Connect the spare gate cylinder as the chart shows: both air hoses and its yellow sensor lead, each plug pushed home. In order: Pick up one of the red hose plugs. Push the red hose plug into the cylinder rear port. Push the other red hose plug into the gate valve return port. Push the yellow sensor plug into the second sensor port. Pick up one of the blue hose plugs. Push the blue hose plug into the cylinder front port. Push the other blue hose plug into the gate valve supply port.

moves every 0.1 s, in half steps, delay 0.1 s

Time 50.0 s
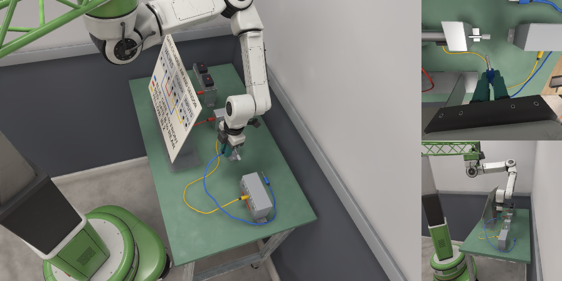C554 R529726398493600493546497411014e526615463

R445570580509524494500
R463576550507514493500e466580541
R484572523505506495500e476582522
R494556509503500496500e489558504
R499534504501500496500
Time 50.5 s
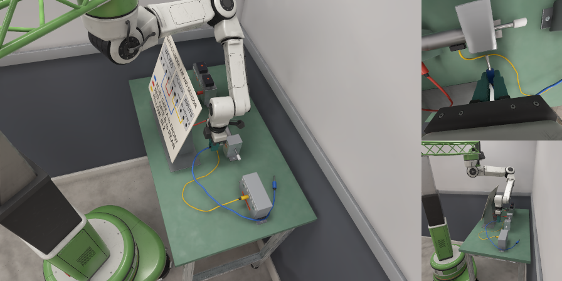C554 R520744412498600499532500405014e516632477

R500518500
R500508500500500498500
hold
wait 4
R502498500
R506498501
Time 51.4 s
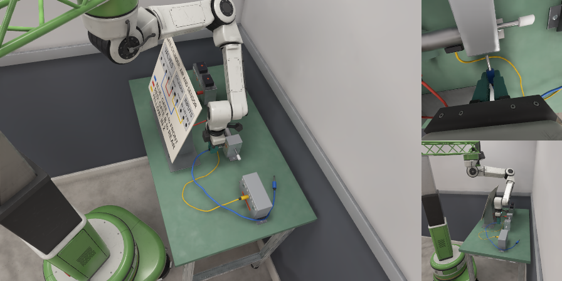C554 R520748413500600500532500405014e516636476

R510498502
R512498502
R511498504
R511500504
R509500504e495506503
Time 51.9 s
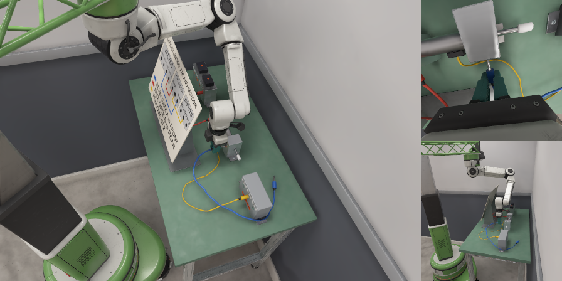C554 R523747413499600500532500405014e516636476

R511500504e493508507
R511498504e491512506
R511498504e491512506
R511500504502500498500e493510507
R515500505
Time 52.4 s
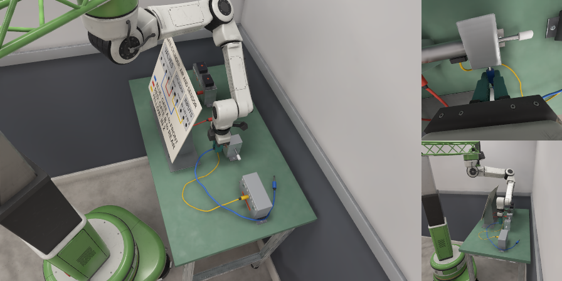C554 R525747414499600499532500405014e514638478

R517500505
R515498505
R517500505
R521500508
R523500508
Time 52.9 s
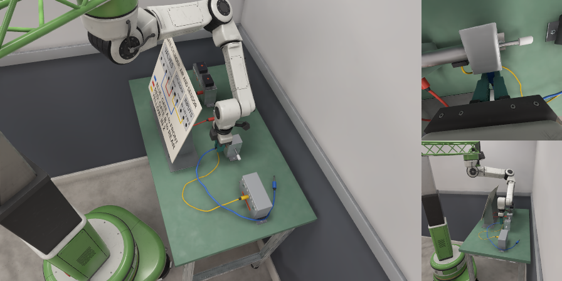C554 R527747415498600500532501405014e514638478

R527500509
R532500512
R532500512
hold
hold
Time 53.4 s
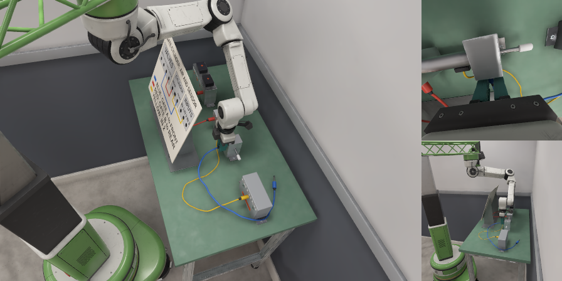C554 R529747416498600500532501405014e514638479

R508500501
R500500500501500496520
hold
hold
hold
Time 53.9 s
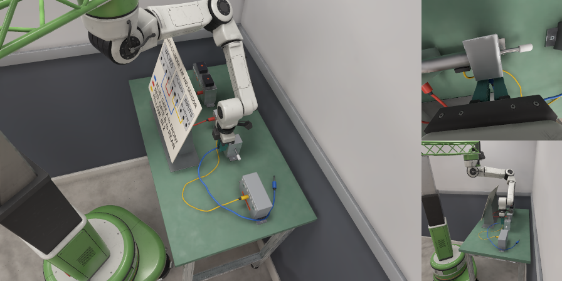C554 R529748416499600500532500405017e514638479

hold
hold
R498496500
R498476498
R500452498
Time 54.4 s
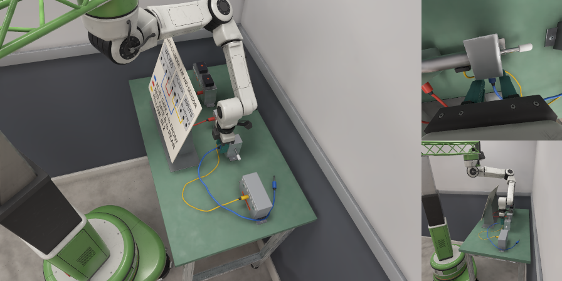C554 R529747416500600500532500405034e514638479

R509426494500494500500
R523414484498482502500e503442505
R548432468498462502500
R572460452498444502500
R582482448497434504500e534520457
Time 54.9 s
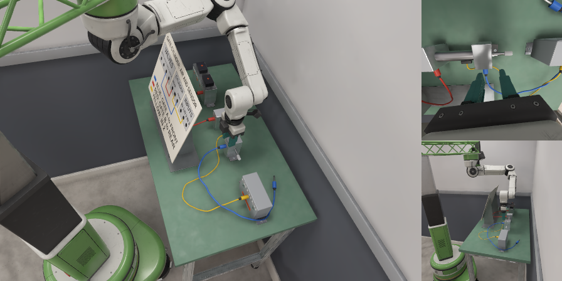C554 R537730411499600499549499413034e515627479

R584492450497432504500e532526457
R583496456495432503500e527524460
R581500458493432503500e526526458
R580502459495432505500e527526454
R579506457495434505500e525530452
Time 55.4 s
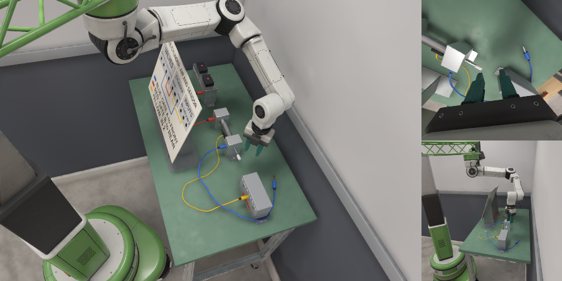C554 R558728398497600494591500458034e523633468

R577514457495434505500e526532444
R571522456497436506500
R560534460497446506500
R542542469497460504500
R523540484500476502500
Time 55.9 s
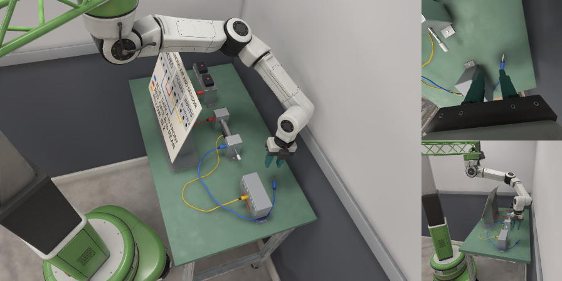C554 R576734388495599489599506512034e529643453

R510528492500490500500
R503516496
R500508500
hold
R500500500
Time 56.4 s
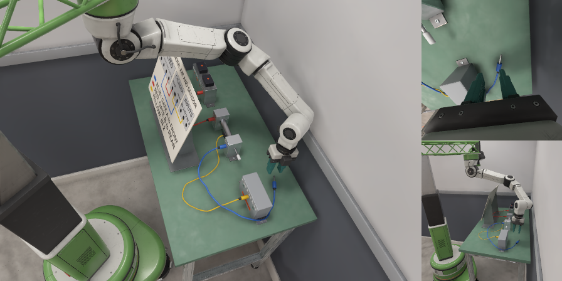C554 R578739386496599488598507519034e529648448

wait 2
R508516491501512496497
R515534482503524494500
R517550475505532495500e510524445
R519558475505532493500
R516564478503526492500
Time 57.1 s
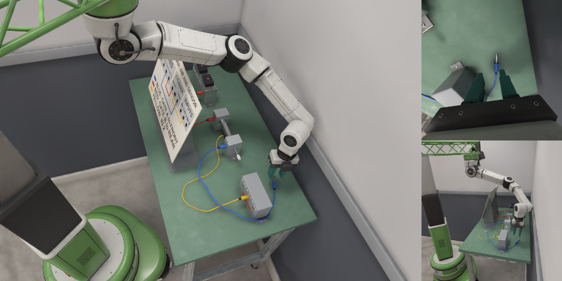C554 R581746383497600491600504505034e531652441

R509564483503518494500
R504552491
R503538494
R502518500
R498506500
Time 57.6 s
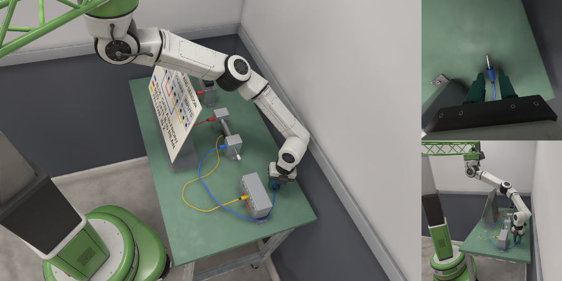C554 R583760379499600493600500491031e529661430

hold
R500500500500502500469
hold
hold
hold
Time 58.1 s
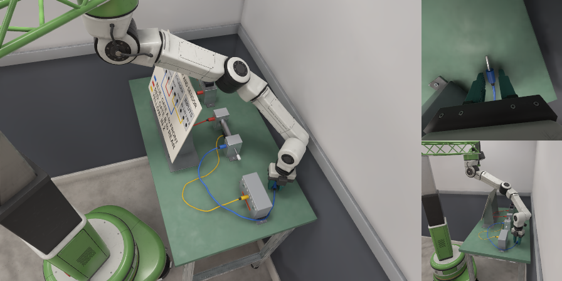C554 R583761379499600493600500490031e529662430

hold
hold
hold
hold
R500496500
R500478500
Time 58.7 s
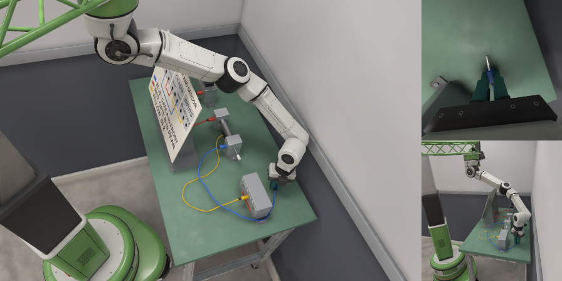C554 R583761379499600493600500490014e529662430

R500456500e510466522
R500432500e515450529
R500422500e512448533
R498446500e509464520
R498480500e501490508
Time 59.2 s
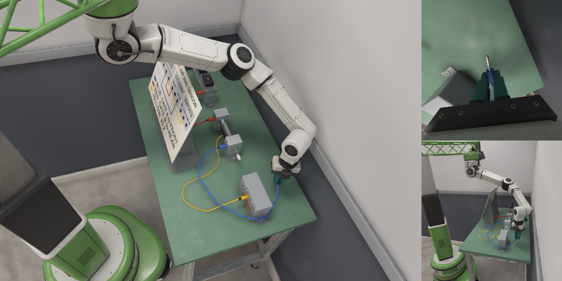C554 R584747379500600493600499490014e532653435

hold
hold
R500476500
R496452501
R480430500500510498500e506448536
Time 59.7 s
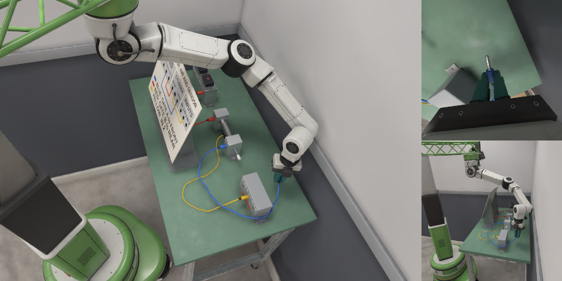C554 R583743379499600493600500490014e532651437

R456428498500526500500e502440543
R425442497502544500500
R399466494504558501500
R386480492504566501500
R386482492504566503500e496472522
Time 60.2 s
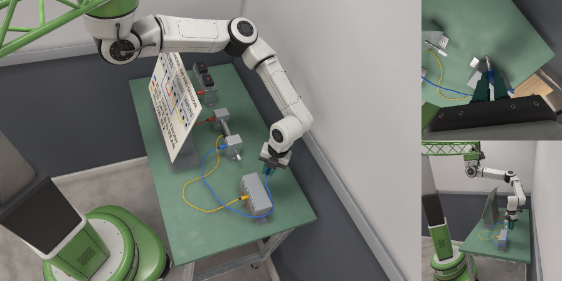C554 R566729378499600495590499457014e532638447

R387482496503566505500e497472518
R389482509503566505500e497470518
R394482536501564504500e487468538
R404480562499558506500e472472566
R425478590499544506500e456472590
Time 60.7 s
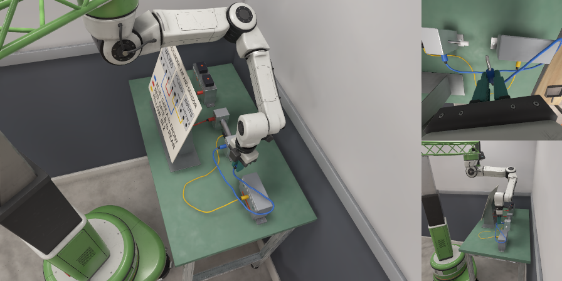C554 R538725382497600498552500414014e530630454

R440482611499532508500e444464600
R441482628502524511500
R434482643506520513500
R499496506502498500500 B500500500
hold
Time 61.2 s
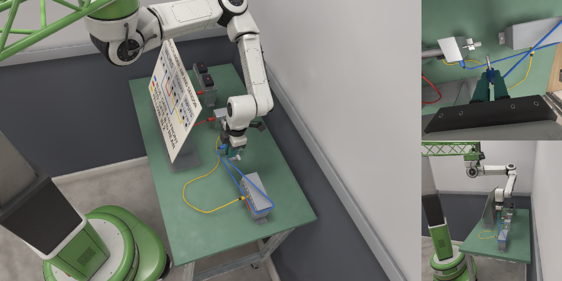C554 R534722392500600494533494406015e523625468

hold
R483498513
hold
R484500511505498507500
R486500510
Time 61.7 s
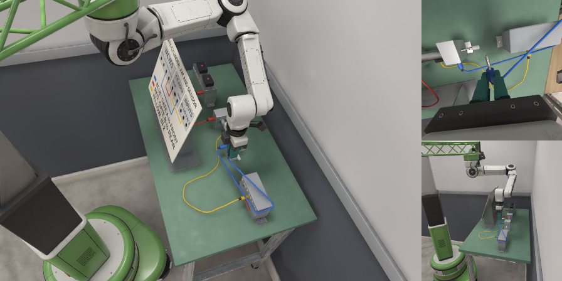C554 R536722391503600492533492406014e523626469

R488498510
R490498508
R490500508
R491500507
R493500507
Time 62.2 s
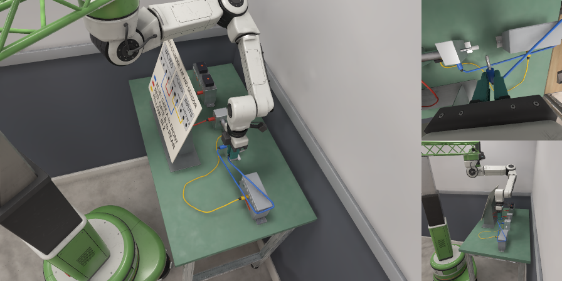C554 R536722391502600493533493406014e524626468

R493500507
R493500507
R495498505
R503494496503498505500
R513488484503494505500e514494478
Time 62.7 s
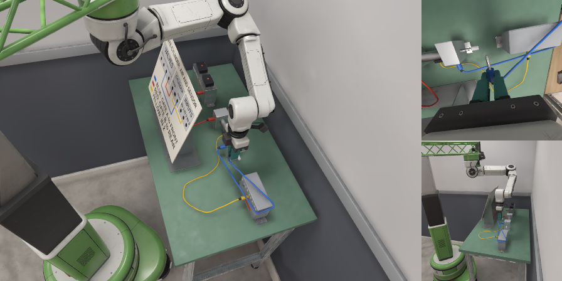C554 R537722390502600493534493406014e524626467

R528478468505490505500e522492465
R544470455505490505500e529488450
R557466441503488505500e533488439
R564464434504486503500
R567462431504484501500
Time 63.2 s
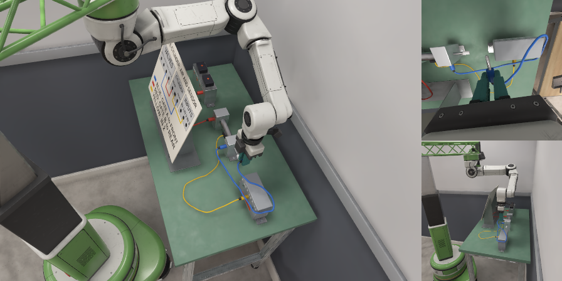C554 R547716380498600497542498409014e530624457

R567462430504484501500
R557468439504486501500e522492431
R547474449502490500500e516492442
R532480465502492498500e513492462
R520486479e508496477
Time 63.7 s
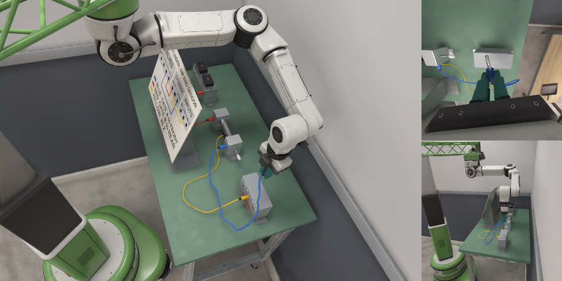C554 R562708364497600500552501415014e536623439

R512492488500498500500e504496489
R507496493500498500500
hold
hold
hold
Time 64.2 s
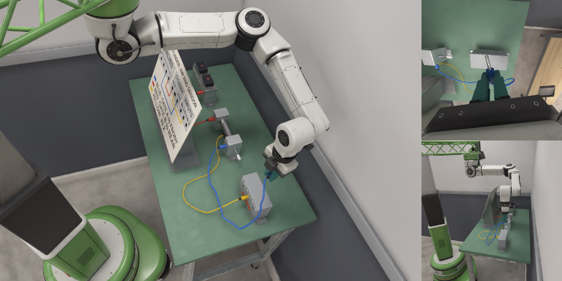C554 R564706362498600501554502416014e537622435

hold
hold
R488502520500498500500
R476506545500494500500
R462512568498492500500e483492574
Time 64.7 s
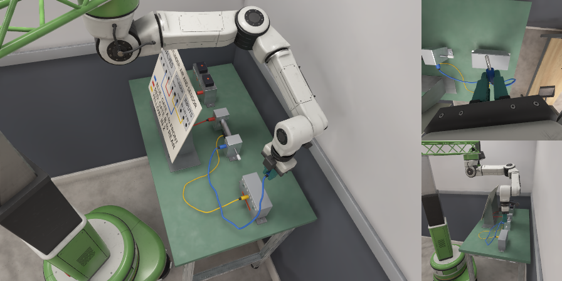C554 R562707365498600501555502417014e537622436

R453514585498490498500
R446516600500488498500
R443516608500488500500e454488600
R442514612500490500500e446482600
R444514614e441482595
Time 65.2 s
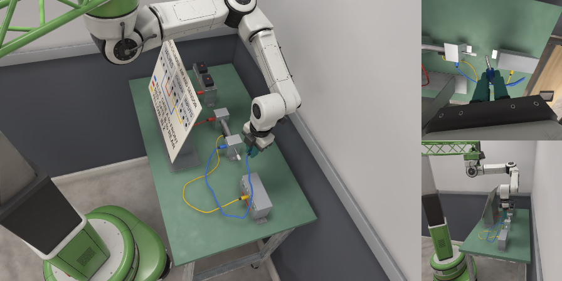C554 R549711389500600500563500422014e529620459

R450512615500502500500
R451514615500508500500
R455512620500514500500e416486587
R459508621502518500500e413474578
R459508621502520500500e408474571
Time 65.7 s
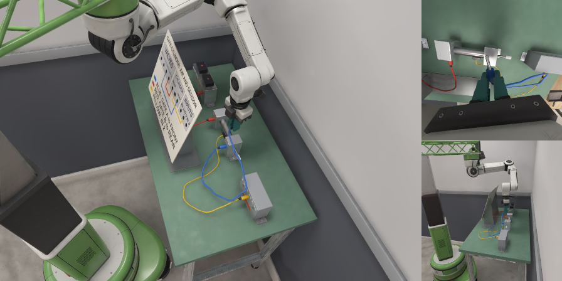C554 R537714420500600500558500419014e510616484

R459510619500520500500e404480564
R455512618500520502500
R452512611500518502500
R453512593502514502500
R459512572502510502500e437490524
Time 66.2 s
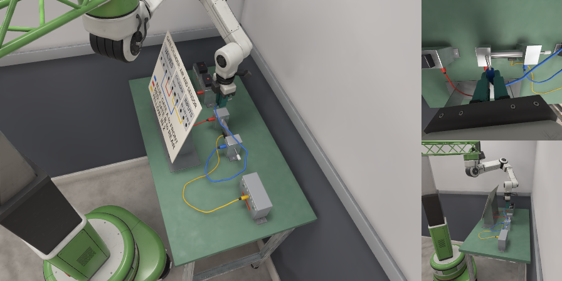C554 R525717450500600500544500410014e484611501

R471510548500506502500e459492513
R483506529
R492502513
R497500504
hold
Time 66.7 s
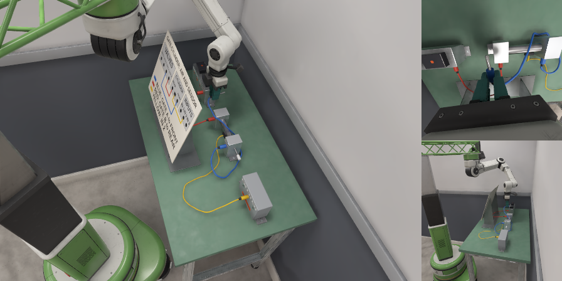C554 R519719460499600500540500408014e473610505

hold
R506498479500496500500
R514496454500492500500
R521494427500488500500
R526494409500484500500e578514469
R531494394500482500500e592514459
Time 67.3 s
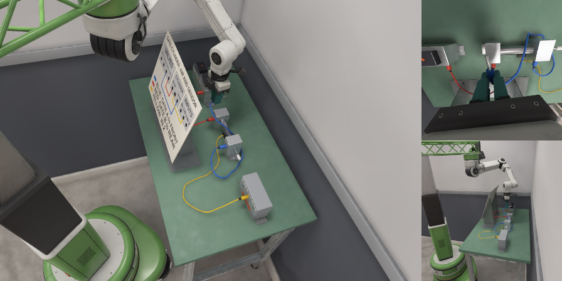C554 R522719451499600500545500411014e480612503

R534490386500480498500
R532478388500480498500
R527460401500484498500
R515428450500494500500e527464474
R502402502500504500500e477428504
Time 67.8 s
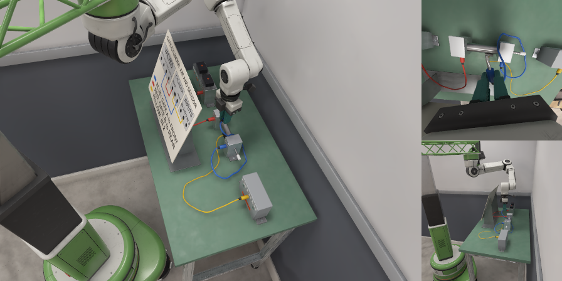C554 R530714424500600500560500420014e503615490

R490394543498510500500e432416531
R484396558498514500500
R482398566500516500500e399444541
R482402566500516502500e399470541
R486416556500514502500e413490536
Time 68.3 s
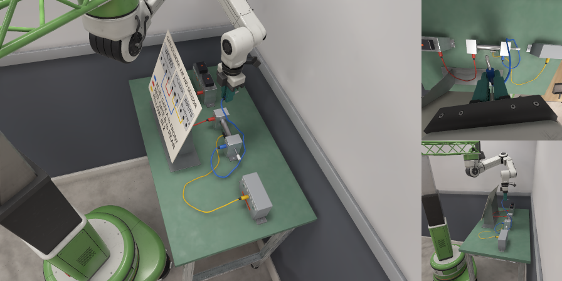C554 R528687432500600500553500415014e487596496

R490434547500512500500e432508527
R493456531500508500500e454510518
R495474519
R496488510500502502500
R499494504
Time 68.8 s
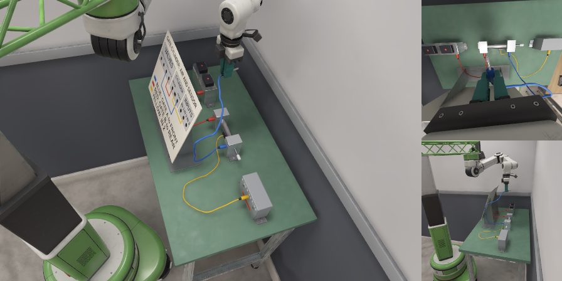C554 R526672443500600500545500411014e471596502

hold
hold
hold
hold
R498500500
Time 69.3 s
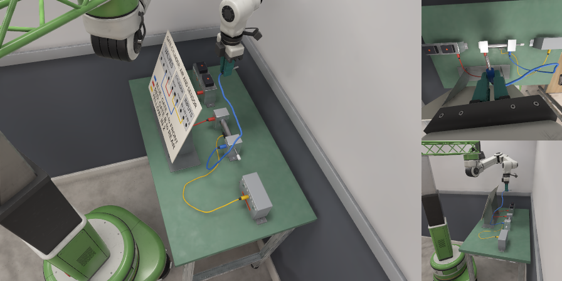C554 R525671443499600500545500410014e471596502

hold
hold
hold
hold
hold
